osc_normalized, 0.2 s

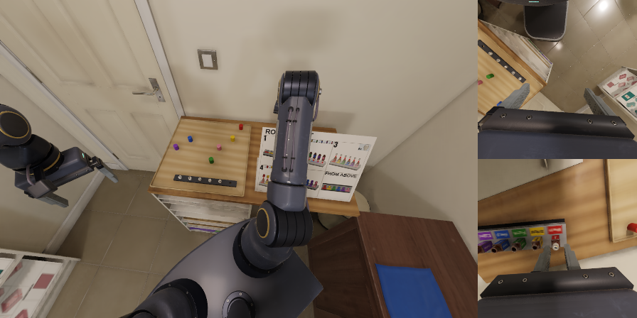R 442 -608 109, 0 0 -100, 81 59 0, 27. L 413 166 324, 0 0 -100, 0 100 0, 110. Base. Head -35 55. Camera 32 -43 739, 47 -33 -82, -58 -82 0

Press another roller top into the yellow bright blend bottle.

[0.095, 0.225, 0.072, 0.000, 0.000, 0.000, 0.51, 0.000, 0.000, 0.000, 0.000, 0.000, 0.000, -1.00, 0.000, 0.000, 0.000, 0.000, 0.000]
